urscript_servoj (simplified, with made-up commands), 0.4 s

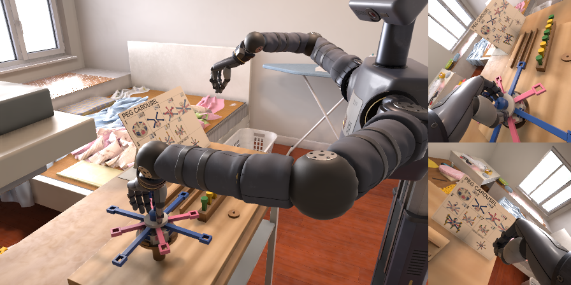R joints 119 67 -106 117 66 -72 64, 546 -306 1147, 14 -2 -99, 98 -17 14, 0, tips 14 39 123, 21 48 125, 4 50 125, -12 51 122, -28 53 109. L joints 96 59 -104 85 116 -50 -38, 591 293 1001, 0 1 -100, -59 81 1, 33, tips 16 -23 124, 21 -70 125, 4 -70 125, -13 -71 122, -28 -73 109. Torso joints 726. Base. Camera 328 915 1486, 17 -89 -41, -98 -19 0
right: servoj([2.0848, 1.1719, -1.8479, 2.0491, 1.1508, -1.2624, 1.1101])
right: rq_move(255)
right: set_thumb([0.014, 0.039, 0.123])
right: set_index([0.021, 0.048, 0.125])
right: set_middle([0.004, 0.050, 0.125])
right: set_ring([-0.012, 0.051, 0.122])
right: set_little([-0.028, 0.053, 0.109])
left: servoj([1.6808, 1.0292, -1.8211, 1.4811, 2.0238, -0.8799, -0.6674])
left: rq_move(168)
left: set_thumb([0.016, -0.023, 0.124])
left: set_index([0.021, -0.070, 0.125])
left: set_middle([0.004, -0.070, 0.125])
left: set_ring([-0.013, -0.071, 0.122])
left: set_little([-0.028, -0.073, 0.109])
set_torso([0.726])
set_base([0.000, 0.000, 0.0000])

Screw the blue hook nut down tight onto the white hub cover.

right: set_thumb([0.015, 0.043, 0.122])
right: set_index([0.022, 0.050, 0.125])
right: set_ring([-0.012, 0.052, 0.122])
left: servoj([1.8184, 1.0651, -1.9871, 1.7221, 1.4499, -0.7415, 0.3497])
left: rq_move(167)
left: set_index([0.021, -0.071, 0.125])
left: set_ring([-0.013, -0.072, 0.122])
left: set_little([-0.028, -0.074, 0.109])
set_base([0.000, 0.000, 0.0003])
